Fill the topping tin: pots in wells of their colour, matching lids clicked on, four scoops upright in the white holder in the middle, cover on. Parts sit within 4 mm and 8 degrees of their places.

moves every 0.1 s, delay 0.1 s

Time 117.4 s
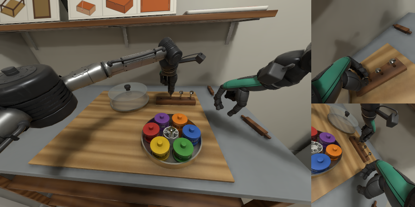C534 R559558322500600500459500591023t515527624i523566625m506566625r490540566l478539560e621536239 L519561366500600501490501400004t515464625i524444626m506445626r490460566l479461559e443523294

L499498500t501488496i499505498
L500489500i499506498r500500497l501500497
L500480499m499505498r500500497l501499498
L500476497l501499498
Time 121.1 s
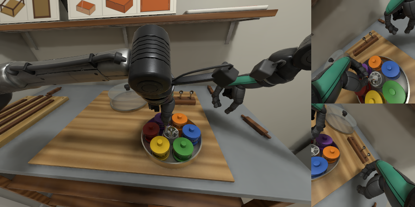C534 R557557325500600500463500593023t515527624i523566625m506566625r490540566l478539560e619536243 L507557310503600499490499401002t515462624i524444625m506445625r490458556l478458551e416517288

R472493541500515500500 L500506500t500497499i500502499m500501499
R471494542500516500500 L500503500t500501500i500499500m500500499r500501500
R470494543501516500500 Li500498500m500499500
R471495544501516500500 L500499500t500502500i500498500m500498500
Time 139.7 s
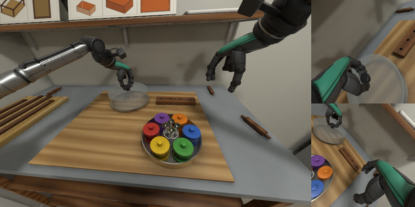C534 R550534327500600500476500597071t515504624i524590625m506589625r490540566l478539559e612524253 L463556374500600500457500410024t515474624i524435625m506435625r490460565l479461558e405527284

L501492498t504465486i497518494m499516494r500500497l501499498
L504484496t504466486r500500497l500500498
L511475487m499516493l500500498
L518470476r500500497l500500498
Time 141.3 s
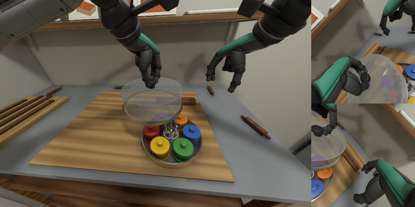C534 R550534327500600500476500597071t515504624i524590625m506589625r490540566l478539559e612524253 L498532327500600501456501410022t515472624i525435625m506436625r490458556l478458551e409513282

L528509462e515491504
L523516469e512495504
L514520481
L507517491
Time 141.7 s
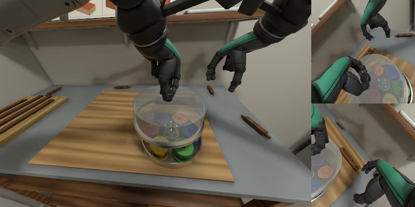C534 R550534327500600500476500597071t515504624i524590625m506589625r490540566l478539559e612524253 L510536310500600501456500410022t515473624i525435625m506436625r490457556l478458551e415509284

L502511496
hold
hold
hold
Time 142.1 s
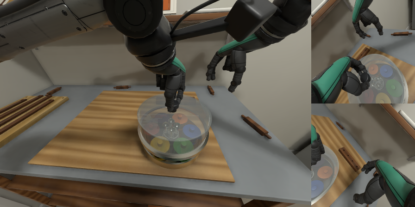C534 R550534327500600500476500597071t515504624i524590625m506589625r490540566l478539559e612524253 L511540309500600500456500410022t515473624i525435625m506436625r490457556l478458551e415510285

L500505501
L499512501
L499516501
L500516500
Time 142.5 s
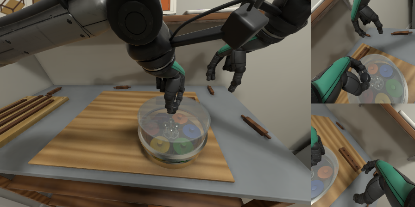C534 R550534327500600500476500597071t515504624i524590625m506589625r490540566l478539559e612524253 L511544309500600500456500410022t515473624i525435625m506436625r490457556l478458551e414513285

L500514500
L500512499
L500508499
L500506500t503474491i497515495m500512495
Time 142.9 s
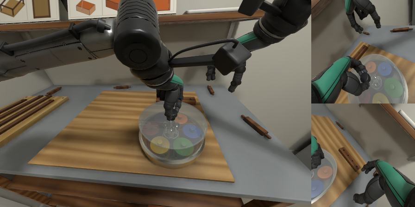C534 R550534327500600500476500597071t515504624i524590625m506589625r490540566l478539559e612524253 L511549309500600500456500410022t515472624i525435625m506436625r490457556l478458551e414515286

Lt501491498i499505499m500504499
L499499500t500501500i500499500m500499500
L499499500500500501500t500501500i500499500m500499500
Lt500501500i500498500m500498500
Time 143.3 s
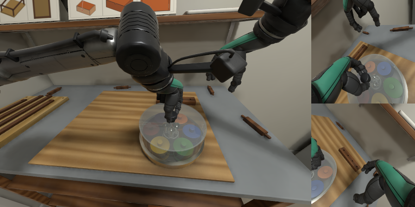C534 R550534327500600500476500597071t515504624i524590625m506589625r490540566l478539559e612524253 L511551309500600500456500410025t515474624i525434626m506435625r490457556l478458551e414515286

L500500499t500501500i500498500m500498500
Lt500505500i500495500m500494500r500501501l500501501
Lt500508500i500492500m500491500r501503503l500502504
Lt500506500i499493500m500493500r500502506l500501503
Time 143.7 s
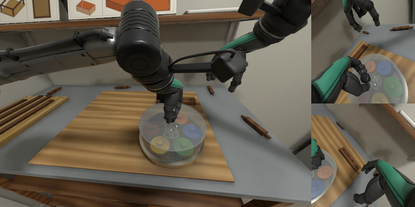C534 R550534327500600500476500597071t515504624i524590625m506589625r490540566l478539559e612524253 L511551309500600500456500410030t515477625i525431626m506431625r490458556l478459551e414515286

L500498500l501502503
L500491500r500500503l501501504
L497483500t500502500i500499500m500498500r500500502l501501504e498490496
L488478500t500507500i500493500m500493500r500500502l500499503
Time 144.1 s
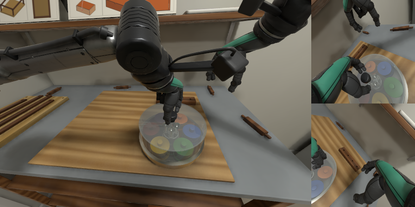C534 R550534327500600500476500597071t515504624i524590625m506589625r490540566l478539559e612524253 L511550309500600500456500410043t515482625i524424626m506425625r490460562l478461556e414515286

L477476501t500512500i500488500m500488500r500500502l500500502
L465478503r500500502
L458479504r500500502
L457482504
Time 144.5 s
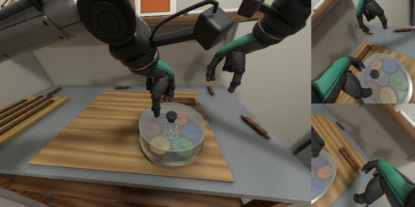C534 R550534327500600500476500597071t515504624i524590625m506589625r490540566l478539559e612524253 L502541310500600501456500410064t515492625i524413626m506414625r490460564l478461559e407513282

L460485503499500500500
L469489502
L478493502500500500500
L489496501
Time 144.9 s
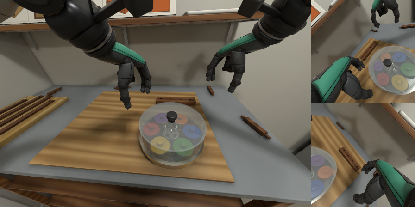C534 R550534327500600500476500597071t515504624i524590625m506589625r490540566l478539559e613524253 L486534312500600500456500410067t515494625i524412626m506412625r490460566l478461559e395516274

hold
hold
hold
hold
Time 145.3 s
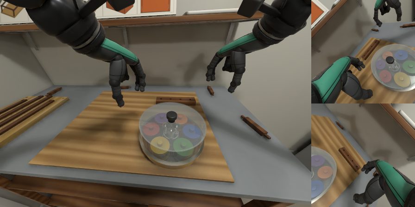C534 R550534327500600500476500597071t515504624i524590625m506589625r490540566l478539559e612524253 L483533312500600500456500410067t515494625i524412626m506412625r490460566l478461559e394517272

hold
hold
hold
hold
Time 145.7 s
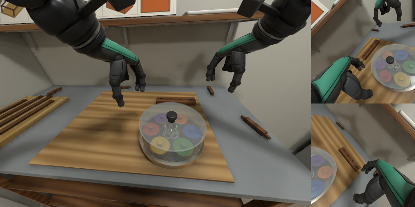C534 R550534327500600500476500597071t515504624i524590625m506589625r490540566l478539559e612524253 L483533312500600500456500410067t515494625i524412626m506412625r490460566l478461559e394516273

hold
hold
hold
hold
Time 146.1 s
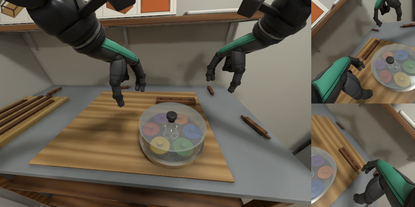C534 R550534327500600500476500597071t515504624i524590625m506589625r490540566l478539559e612524253 L483533312500600500456500410067t515494625i524412626m506412625r490460566l478461559e394516273

done
